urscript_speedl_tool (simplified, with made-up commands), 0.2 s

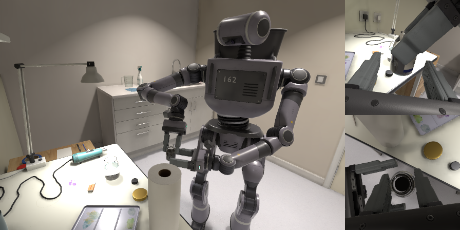R 3 382 651, -15 84 -52, -96 1 29, 40. L 22 410 648, -97 1 26, 26 0 97, 71. Camera 566, 1 33 94, 100 -3 0

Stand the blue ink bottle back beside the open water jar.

right: speedl(in_tool([-0.016, 0.163, -0.005, -0.13, 0.00, 0.20]), a=5)
right: rq_move(255)
left: speedl(in_tool([0.001, -0.002, -0.138, 0.00, 0.00, 0.00]), a=5)
left: rq_move(63)
